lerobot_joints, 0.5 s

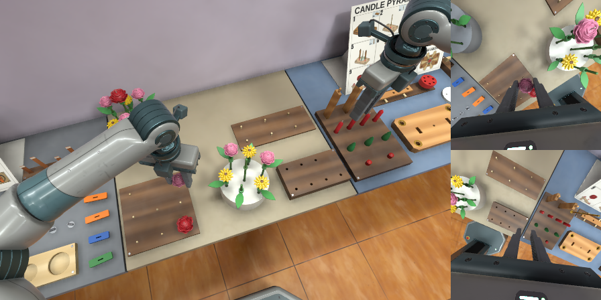R joints 123 51 -110 98 -70 93 26, 592 -343 247, 1 0 -100, 31 -95 0, 26. L joints 96 33 -86 103 96 -96 42, 592 143 147, 0 0 -100, -48 -88 0, 40. Torso joints 596. Base. Camera 298 90 793, 47 -12 -88, -29 -96 -2
{"right_j1.pos": 122.5, "right_j2.pos": 51.3, "right_j3.pos": -110.1, "right_j4.pos": 98.5, "right_j5.pos": -70.1, "right_j6.pos": 92.6, "right_j7.pos": 26.1, "right_grip.pos": 20, "left_j1.pos": 95.8, "left_j2.pos": 33.1, "left_j3.pos": -86.3, "left_j4.pos": 103.0, "left_j5.pos": 96.1, "left_j6.pos": -95.7, "left_j7.pos": 41.8, "left_grip.pos": 31, "t1.pos": 596.0, "forward.pos": 0.0, "left.pos": 0.0, "turn_left.pos": 0.0}

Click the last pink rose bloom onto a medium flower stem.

{"right_j1.pos": 122.6, "right_j2.pos": 51.3, "right_j3.pos": -110.0, "right_j4.pos": 98.4, "right_j5.pos": -70.0, "right_j6.pos": 92.7, "right_j7.pos": 26.0, "right_grip.pos": 20, "left_j1.pos": 101.4, "left_j2.pos": 18.5, "left_j3.pos": -83.9, "left_j4.pos": 101.9, "left_j5.pos": 102.8, "left_j6.pos": -97.2, "left_j7.pos": 54.4, "left_grip.pos": 25, "t1.pos": 594.9, "forward.pos": 0.0, "left.pos": 0.0, "turn_left.pos": 0.0}
